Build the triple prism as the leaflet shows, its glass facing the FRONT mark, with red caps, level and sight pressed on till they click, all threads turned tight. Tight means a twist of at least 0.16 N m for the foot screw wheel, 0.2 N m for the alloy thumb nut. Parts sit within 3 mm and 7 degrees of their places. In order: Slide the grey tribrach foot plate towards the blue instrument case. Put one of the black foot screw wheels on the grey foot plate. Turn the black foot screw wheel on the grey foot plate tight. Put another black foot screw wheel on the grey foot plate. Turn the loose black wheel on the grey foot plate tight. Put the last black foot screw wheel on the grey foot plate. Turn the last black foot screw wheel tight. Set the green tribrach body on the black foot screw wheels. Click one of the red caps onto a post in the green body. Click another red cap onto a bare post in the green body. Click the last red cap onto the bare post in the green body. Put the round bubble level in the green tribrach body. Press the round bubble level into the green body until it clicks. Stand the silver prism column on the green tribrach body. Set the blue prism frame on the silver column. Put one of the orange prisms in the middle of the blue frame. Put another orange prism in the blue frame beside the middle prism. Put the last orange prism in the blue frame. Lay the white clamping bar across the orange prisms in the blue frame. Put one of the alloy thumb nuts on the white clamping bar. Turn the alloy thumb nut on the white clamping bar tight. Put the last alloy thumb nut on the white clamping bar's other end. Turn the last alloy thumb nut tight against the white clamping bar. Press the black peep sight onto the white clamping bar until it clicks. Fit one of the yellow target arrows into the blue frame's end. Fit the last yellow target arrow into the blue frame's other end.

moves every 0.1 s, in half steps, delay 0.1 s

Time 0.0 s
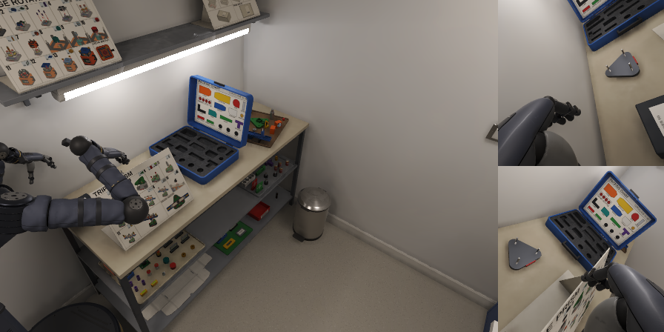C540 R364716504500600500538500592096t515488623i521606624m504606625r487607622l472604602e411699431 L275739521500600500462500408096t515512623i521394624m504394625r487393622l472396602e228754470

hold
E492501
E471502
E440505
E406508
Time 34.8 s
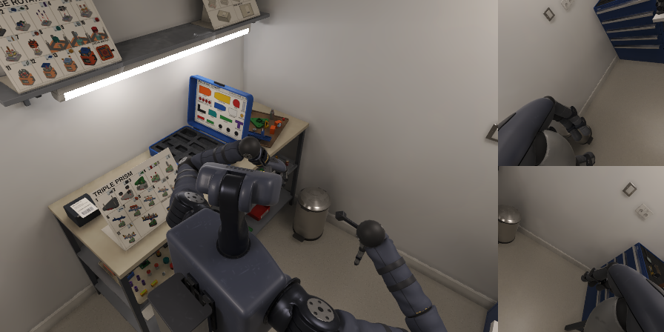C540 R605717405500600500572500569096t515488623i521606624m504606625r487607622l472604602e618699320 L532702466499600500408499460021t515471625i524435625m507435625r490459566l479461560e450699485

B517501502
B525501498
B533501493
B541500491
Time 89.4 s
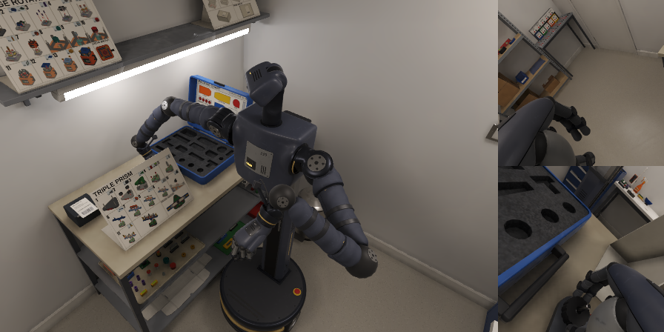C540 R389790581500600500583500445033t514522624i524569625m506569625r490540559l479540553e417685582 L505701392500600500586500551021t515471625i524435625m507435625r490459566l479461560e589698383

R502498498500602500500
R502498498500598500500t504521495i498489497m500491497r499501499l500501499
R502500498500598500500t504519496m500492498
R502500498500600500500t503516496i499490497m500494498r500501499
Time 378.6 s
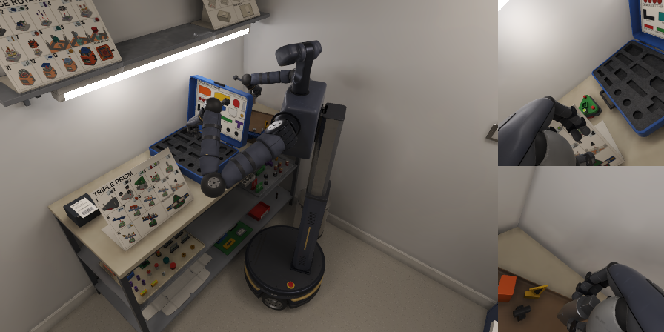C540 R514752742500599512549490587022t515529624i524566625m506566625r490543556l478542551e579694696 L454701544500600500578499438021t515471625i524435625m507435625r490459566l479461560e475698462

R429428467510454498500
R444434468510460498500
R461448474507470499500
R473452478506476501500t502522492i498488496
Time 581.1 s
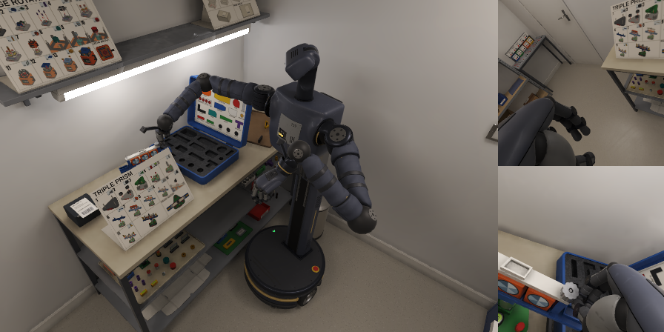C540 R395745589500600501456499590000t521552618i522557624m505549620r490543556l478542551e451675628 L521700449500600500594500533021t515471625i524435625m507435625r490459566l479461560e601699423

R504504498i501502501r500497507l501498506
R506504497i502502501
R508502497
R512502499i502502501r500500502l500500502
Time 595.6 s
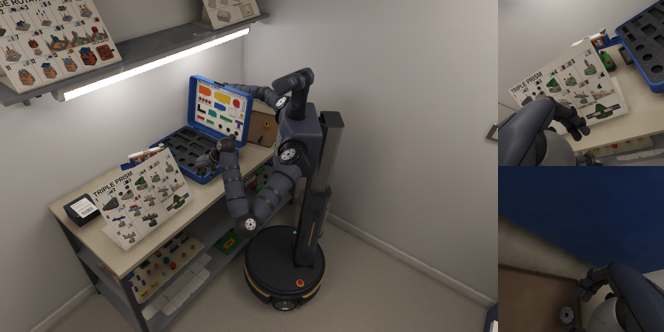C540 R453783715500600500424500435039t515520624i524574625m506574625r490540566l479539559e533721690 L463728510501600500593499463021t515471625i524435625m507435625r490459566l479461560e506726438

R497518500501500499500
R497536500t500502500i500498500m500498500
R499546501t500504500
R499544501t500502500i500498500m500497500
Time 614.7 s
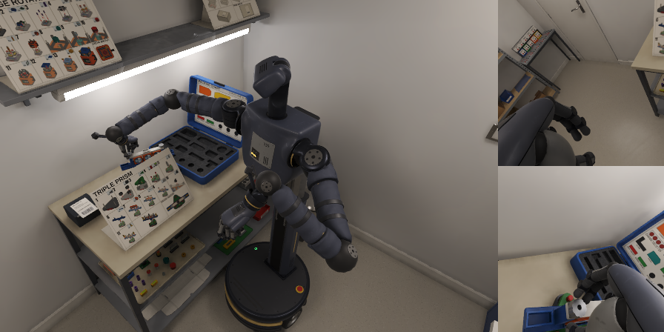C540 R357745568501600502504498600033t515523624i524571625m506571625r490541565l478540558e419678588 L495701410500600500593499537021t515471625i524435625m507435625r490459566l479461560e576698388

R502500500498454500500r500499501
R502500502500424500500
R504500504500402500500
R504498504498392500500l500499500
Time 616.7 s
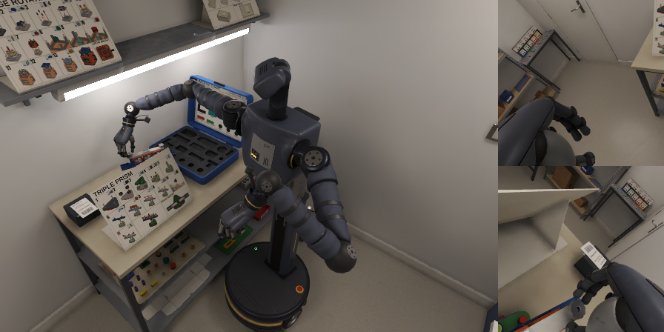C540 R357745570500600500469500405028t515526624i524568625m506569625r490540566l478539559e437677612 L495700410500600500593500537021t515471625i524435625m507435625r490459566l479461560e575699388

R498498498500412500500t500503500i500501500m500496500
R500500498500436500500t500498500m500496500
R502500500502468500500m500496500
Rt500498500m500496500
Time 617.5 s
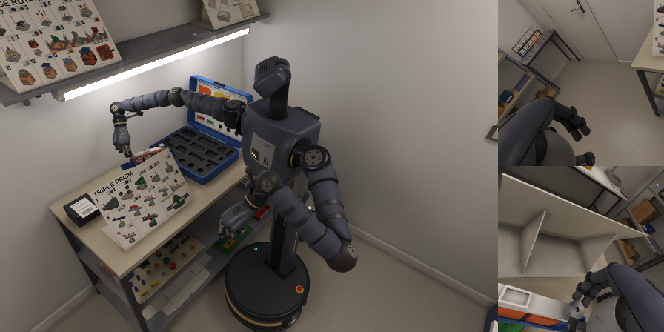C540 R357745569500600500525500403020t515529624i523565625m506563625r490540565l479539558e423679595 L495700410500600500593499537021t515471625i524435625m507435625r490459566l479461560e576699388

R500502500500548500500t501508498i500496499m499494498r500500497
R502500502500574500500t501510497i500495499m499493497r500500497l500500498
R504498502500592500500t502512497r500500497l500500498
R504498500500596500500t502514497i499494499m500493498r500500497l500500498
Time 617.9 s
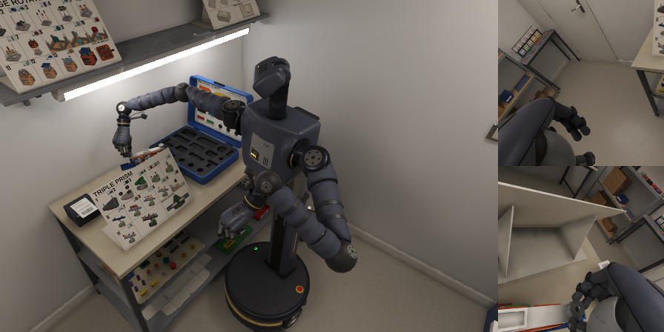C540 R357745569501600501477501403018t514530624i524565625m506562624r490540561l479540555e433677608 L495700410501600500593499537021t515471625i524435625m507435625r490459566l479461560e576699388

R504500498500588500500t503515495i499493498m500493497l500501498e563496557 Le500498500
R502500496500578502500t503516495i498492498m500492497r500501497l500501498
R502500496498570502500l500501498
R502500498498564502500l500501498
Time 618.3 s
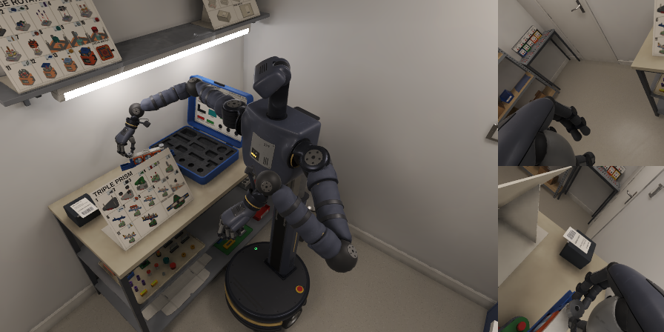C540 R357745569501600501426501432017t514531624i524565625m506561624r490541558l478541552e443675617 L495701410501600500593499537021t515471625i524435625m507435625r490459566l479461560e576698388

R502498498500560500500
R500498498500558500500r500501499
R500500498500558500500t501509497i499494498m500495498
R500500496500564500500t502511497i499493498r500501499
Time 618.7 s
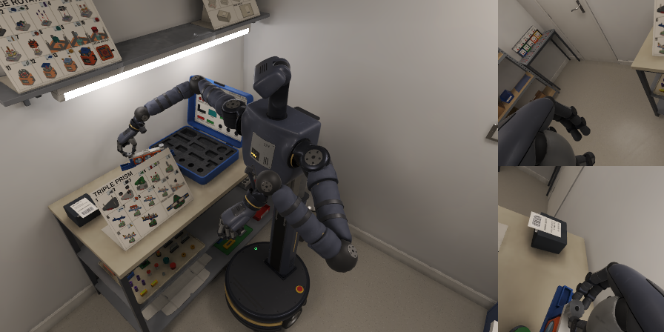C540 R358745569501600500405501469017t515531624i523565625m506561624r490542557l478542551e445674618 L495700410500600500593499537021t515471625i524435625m507435625r490459566l479461560e576698388

R500498496500574500500t502513496i499492498m500494498r499501499
R498498498500586500500t502516495m500493497
R498498498500598500500r500501499
R498500496502606500500t503517495i499492498m500492497
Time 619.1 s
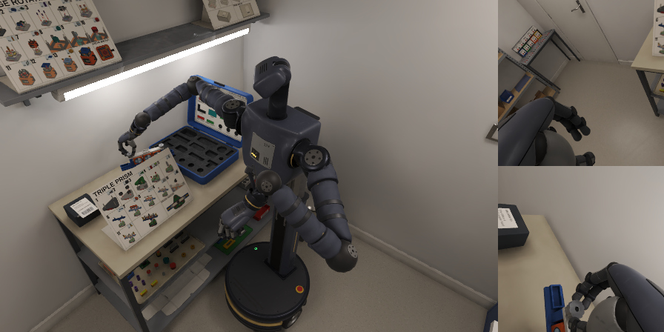C540 R358745569501600499405501530017t513531624i524564625m506561624r490542556l478542551e439675614 L495700410500600500593500537021t515471625i524435625m507435625r490459566l479461560e576698388

R496500496502610500500r500501500
R496498496502610500500
R498498496502610498500e434512422
R500498498502604498500
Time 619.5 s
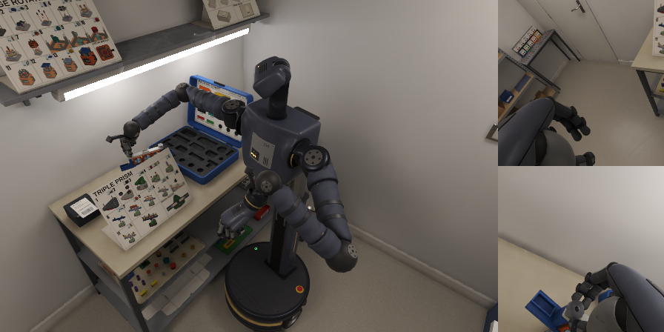C540 R357746569500600499455500589017t514531624i524564625m506561625r490543556l478542551e426678600 L495700410500600500593499537021t515471625i524435625m507435625r490459566l479461560e576698388

R500496498502592498500
R500498498500568498500t502508498i499495499m500496499
R500498498500538498500t500499500i500499500m500499500
R502496498500518500500t500498500i500501500m500501500
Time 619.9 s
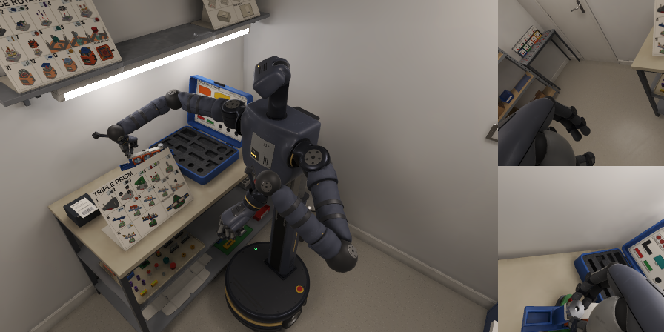C540 R357745568500600500504500600018t513530624i524565625m506562625r490543556l478542551e419680589 L495701410501600500593499537021t515471625i524435625m507435625r490459566l479461560e576698388

Rt500498500i500503500m500503500
Rt501497500i500504500m500504500
R500500500t501495500i500506500m500507499r500499502l500499501
Ri500504500m500508499r500500504l500500503
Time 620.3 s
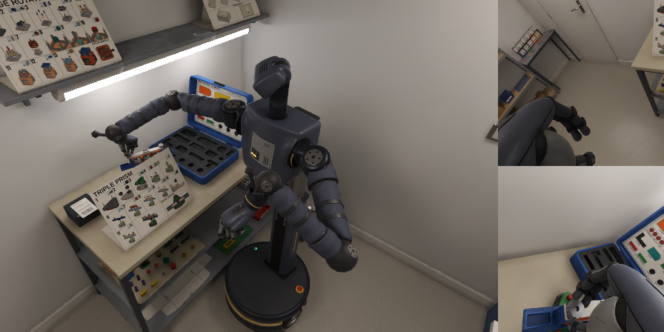C540 R357745568500600500507500600027t514526624i524569625m506567625r490543556l478541551e419680589 L495700410500600500593499537021t515471625i524435625m507435625r490459566l479461560e576698388

Rt501497500i500502500m501507499r500499505l500499503
Rt501498500m501502500r500497505l501498506
Rr500497504
Rm500498501r500498503l500500503
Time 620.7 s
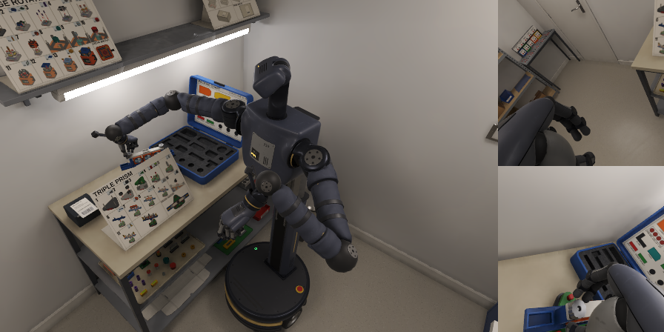C540 R357745568500600500506500600034t515523624i524571625m507572625r490540563l478539557e419680589 L495701410501600500593499537021t515471625i524435625m507435625r490459566l479461560e576698388

Rr500500502l500500502
Rr500500502
hold
R500500502500494500500r500500502l501500501
R502500502500468500500
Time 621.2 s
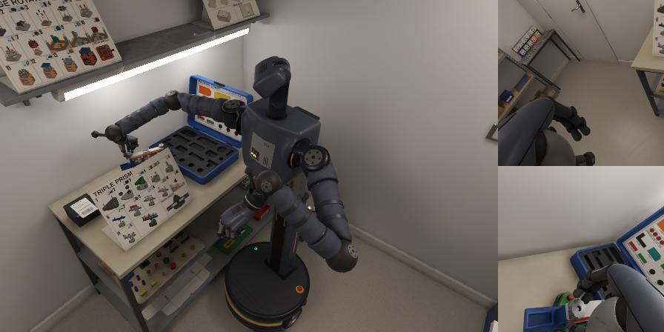C540 R357745568500600500506500600033t515523624i524571625m506571625r490540565l478539559e419680589 L495701410500600500593499537021t515471625i524435625m507435625r490459566l479461560e576698388

R502500502500438500500
R502500502500412500500
R502500502500398500500
R504500502498390500500
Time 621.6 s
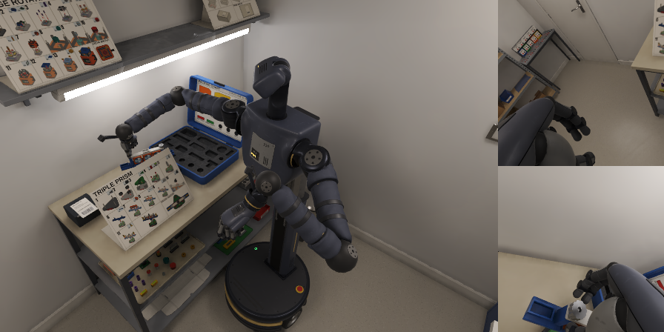C540 R357745569500600500448500586033t515523624i524571625m506571625r490540566l479539560e427678601 L495701410501600500593499537021t515471625i524435625m507435625r490459566l479461560e576698388

R502498502498388500500
R502498502498390500500e566484564
R500498500498392500500
R500500502498402500500e548496539 Le500502500
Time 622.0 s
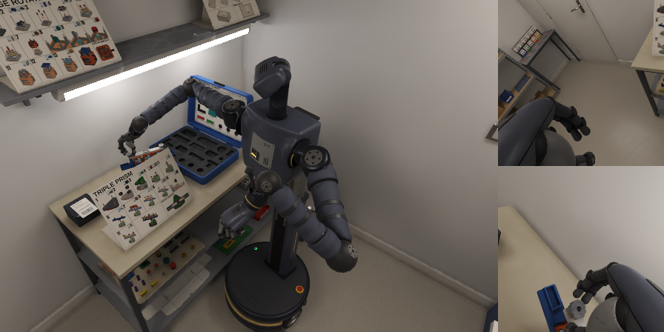C540 R358746569501600500402501521033t515523624i524571625m506571625r490540566l479539560e440675615 L495701410500600500593499537021t515471625i524435625m507435625r490459566l479461560e575699388

R498498502498416502500
R498498502498426502500
R498500502498434500500
R498500502498440500500
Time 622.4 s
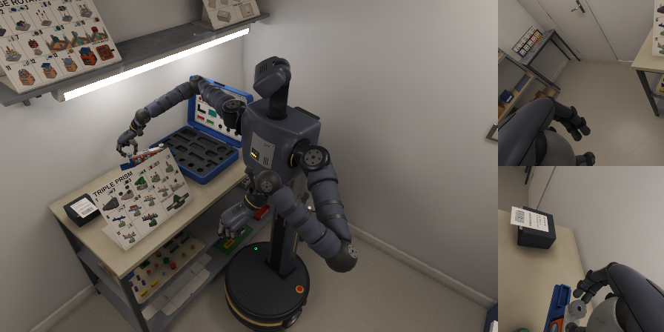C540 R358745569501600501406501465033t515523624i524571625m506571625r490540566l479539560e445674618 L495700410500600500593499537021t515471625i524435625m507435625r490459566l479461560e575699388

R498498500498444500500
R498498502500442500500
R498500502500438500500
R498500500498432500500
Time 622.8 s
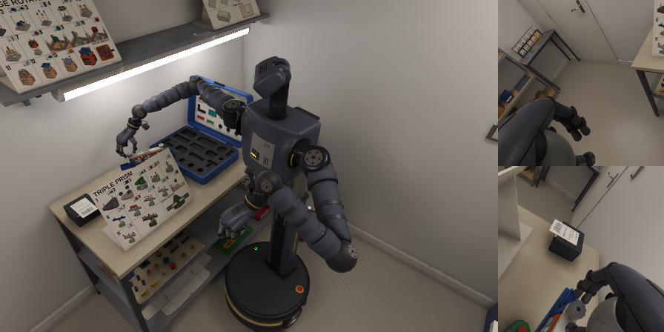C540 R357745570501600501430501429033t515523624i524571625m506571625r490540566l479539560e442675617 L495701410500600500593499537021t515471625i524435625m507435625r490459566l479461560e575699388

R498500498498424500500t500502500i500496500m500496500
R498500498498410502500t500509500i500495500m500495500
R498500500500400502500i500495500m500495500
R498498498500406500500t500503500i500495500m500495500
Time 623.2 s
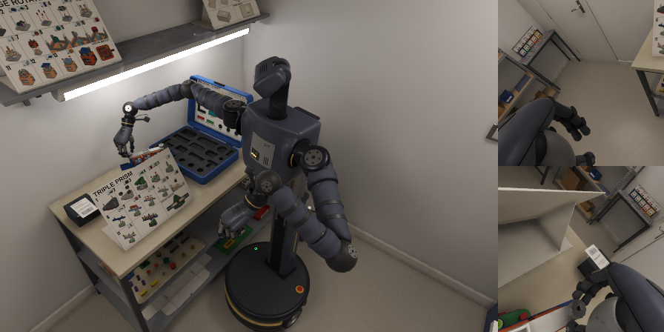C540 R357745570500600500477500403025t515527624i524567625m506567625r490540566l479539560e435676610 L495700410500600500593500537021t515471625i524435625m507435625r490459566l479461560e575699388

R500500498500418498500t500503500i499495500m500494500
R502500498500448500500t500502499i499498499m500498499r500501499e459506442
Rt501510497i499496498m500497498r500501498l500500498
Rt502517495i499493498m500495497r500500497
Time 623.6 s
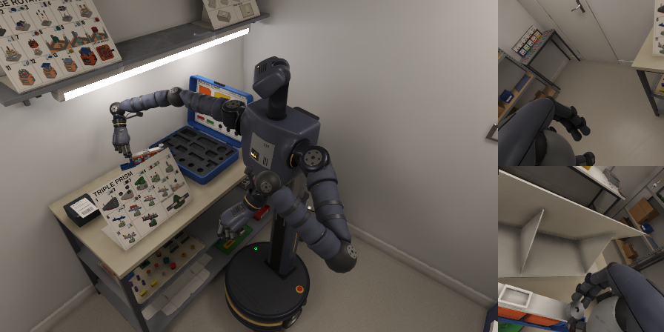C540 R356745569500600499525499403020t515529624i524565625m506563625r490540566l479539560e423679595 L494701409501600500593499537021t515471625i524435625m507435625r490459566l479461560e576699388

R502500502502504498500t501517495i499492498r500500497l501500497
R500500502502528498500i499491497m499493497r500500497
R500502500500558500500t501516495i499490497r500500497l501500497
R502500502500584502500r500500497
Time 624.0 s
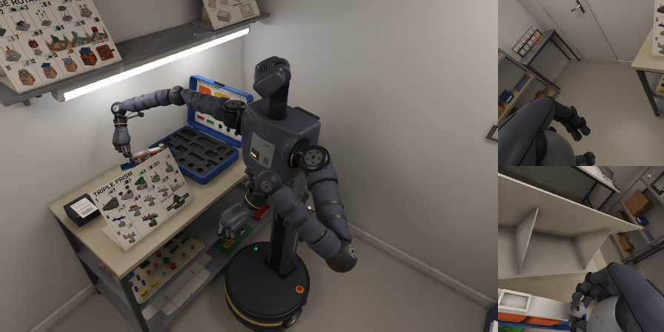C540 R357746569501600500511500401018t514531624i524565625m506563625r490540562l479539557e424678597 L495701409501600500593499537021t515471625i524435625m507435625r490459566l479461560e576699388

R506498502500598500500t503516495r500500497l500500498
R506498502500596500500t504516495r500500497l500500498
R502500500500586502500
R500500498500576502500r500501498l500501498e540496534
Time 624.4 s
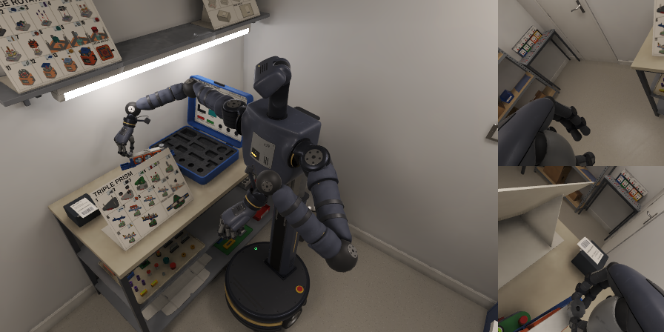C540 R357745570501600501441501419017t513532623i525565625m505563624r490540559l479539553e440675615 L495700410500600500593499537021t515471625i524435625m507435625r490459566l479461560e576699388

R500500496500568502500
R502498498500560502500
R502498498498556502500t505516495m500494498r499501499l500501499
R502498498498558500500t505514496i498492498m500495499
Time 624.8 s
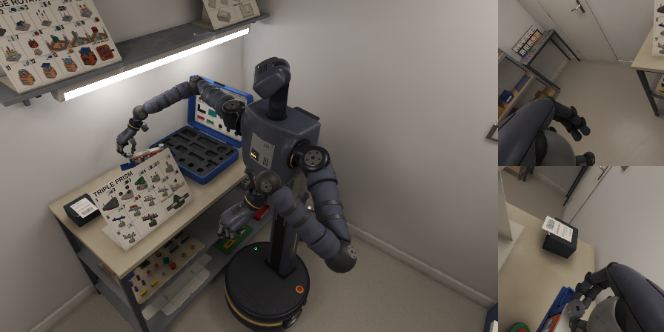C540 R357746570500600500411500454017t513532623i525565625m505562624r490541557l479541552e445674618 L495700410500600500593499537021t515471625i524435625m507435625r490459566l479461560e575699388

R500498496500560500500t504512497i498493498m501496499l500501499
R500500496500568500500t504513496i498491498r500501499
R500500496500578500500t504515495i498490497m500494498
R498498498500590500500t504517494r500502499
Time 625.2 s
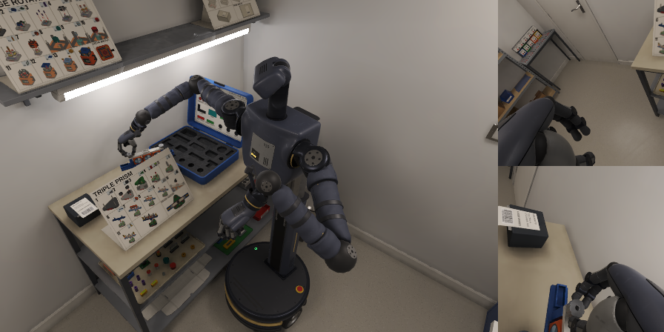C540 R358746569501600500400501502017t515531624i524565625m506562625r490542556l478542551e443674617 L495700410500600500593499537021t515471625i524435625m507435625r490459566l479461560e575699388

R498498498502602500500
R498498496502608500500
R496498496502610500500e432518434
R496498496502612500500e432512424
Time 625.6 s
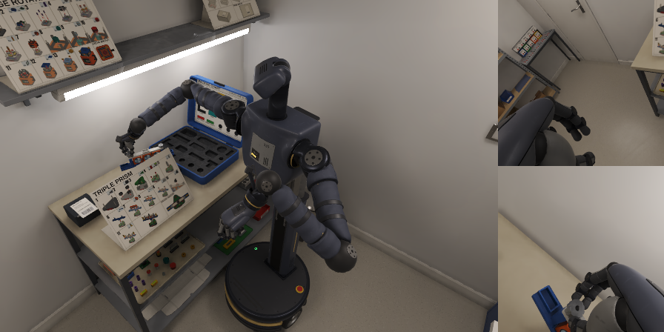C540 R357746569500600500429500571017t514532624i524565625m506562625r490543556l478542551e431677607 L495700410500600500593499537021t515471625i524435625m507435625r490459566l479461560e575699388

R498498496500610498500
R500498496500598498500
R500496498502584498500t503513496i498492498m500495498e458508434
R500496498502556498500t501505499i499497499m500498499
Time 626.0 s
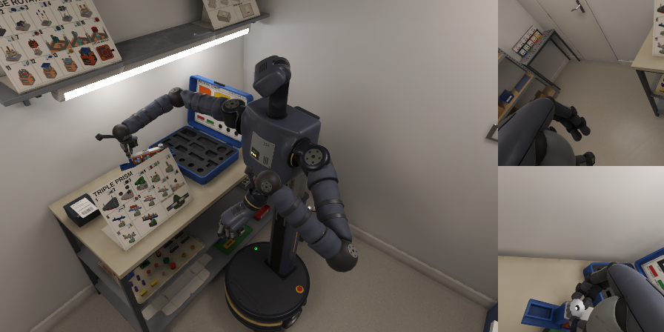C540 R357746569500600500493500600017t514532623i524565625m506562625r490543556l478542551e420680591 L495701410501600500593499537021t515471625i524435625m507435625r490459566l479461560e576698388

R500496498500530498500t500499500i500501500m500501500
Rt500498500i500502500m500502500
Rt501497500i500503500m500503500
R502498498500502500500t501496500i500504500m500504500
